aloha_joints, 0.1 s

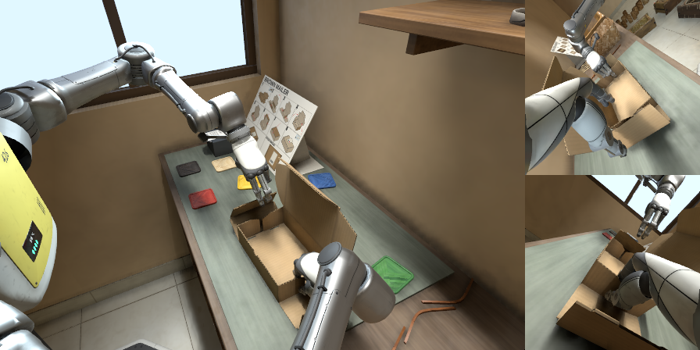R joints 42 49 -43 91 110 -65 -64, 601 -175 38, -5 27 -96, -6 96 27, 0, tips 18 48 133, 17 60 135, 7 48 67, -11 47 59. L joints 81 58 -85 117 83 -42 -11, 599 85 163, 16 10 -98, -8 99 8, 88, tips 10 1 134, 25 -103 137, 7 -102 135, -11 -44 71. Torso joints 729. Base. Camera 362 -557 690, 31 76 -58, 91 -42 -6
[1.412, 1.005, -1.490, 2.046, 1.453, -0.732, -0.189, 0.85, 0.010, 0.001, 0.134, 0.025, -0.103, 0.137, 0.007, -0.102, 0.135, -0.011, -0.044, 0.071, 0.730, 0.860, -0.751, 1.584, 1.924, -1.142, -1.119, 0.00, 0.018, 0.048, 0.133, 0.017, 0.060, 0.135, 0.007, 0.048, 0.067, -0.011, 0.047, 0.059, 0.729, 0.000, 0.000, 0.000]

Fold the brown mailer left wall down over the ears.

[1.336, 1.069, -1.427, 2.028, 1.646, -0.639, -0.381, 0.71, 0.012, -0.009, 0.134, 0.025, -0.102, 0.136, 0.007, -0.092, 0.135, -0.011, -0.043, 0.071, 0.735, 0.846, -0.759, 1.554, 1.927, -1.154, -1.122, 0.00, 0.022, 0.078, 0.117, 0.024, 0.027, 0.117, 0.007, 0.048, 0.068, -0.011, 0.046, 0.060, 0.729, 0.000, 0.000, 0.000]
